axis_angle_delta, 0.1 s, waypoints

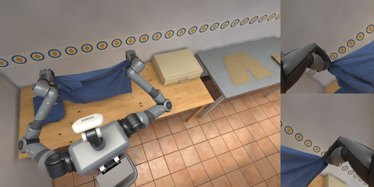R 500 -445 1496, 41 -11 -90, 87 -26 43, 0, tips 14 43 123, 23 45 123, 6 53 124, -13 47 121. L 644 71 1458, 41 -12 -90, -87 26 -43, 0, tips 17 -43 124, 24 -58 123, 6 -52 126, -13 -49 120. Base. Camera -167 -30 2379, 37 -33 -87, -55 -83 8

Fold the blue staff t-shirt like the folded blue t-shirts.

right position: -0.3 -1.1 0.0; rotation: -0.22 0.85 0.48 0.5; thumb: 0.8 3.4 -1.9; index: -0.2 -1.7 -0.9; middle: 0.0 -1.0 -0.4; ring: 0.0 0.0 0.0
left position: 0.0 0.0 0.1; rotation: 0.32 0.73 -0.61 0.7; thumb: 0.5 -3.5 -2.0; index: -0.2 1.7 -0.7; middle: 0.0 1.5 -0.8; ring: 0.0 0.0 0.1
base: 0.0 0.0 0.0
